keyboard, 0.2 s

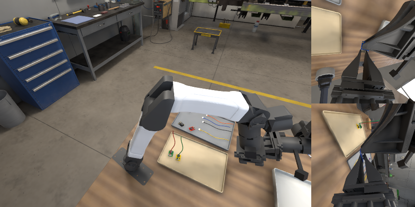R 362 513 268, -86 39 31, -33 -91 24, 7. L 346 503 254, 32 91 -28, 85 -40 -34, 12. Camera 649, 0 70 72, 100 0 0

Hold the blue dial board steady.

R> x7 L> a1 r1 s1 z15
